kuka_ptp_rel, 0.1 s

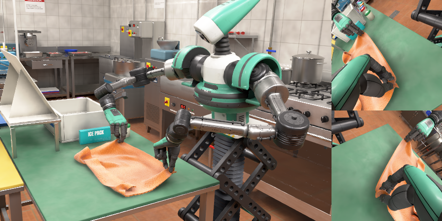R joints 62 63 -64 104 107 -71 -68, 430 -188 55, 0 0 -100, -15 99 0, 1, tips 15 35 124, 24 51 125, 7 51 125, -9 41 57, -22 41 52. L joints 49 61 -50 112 99 -73 -58, 403 162 54, 0 0 -100, 12 99 0, 0, tips 15 -38 125, 25 -50 126, 6 -52 125, -10 -41 57, -22 -41 51. Torso joints 235. Base. Camera 1044 1118 548, -53 -82 -24, -84 54 3

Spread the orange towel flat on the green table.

R: PTP_REL {A1 1.70, A2 -0.64, A3 1.18, A4 -0.56, A5 0.21, A6 -1.20, A7 1.49}
R: GRIP(0.0)
R: SET_middle({middle_x -0.2, middle_y -1.6, middle_z -0.7})
L: PTP_REL {A1 2.58, A2 -0.93, A3 0.64, A4 -1.20, A5 0.45, A6 -1.78, A7 1.31}
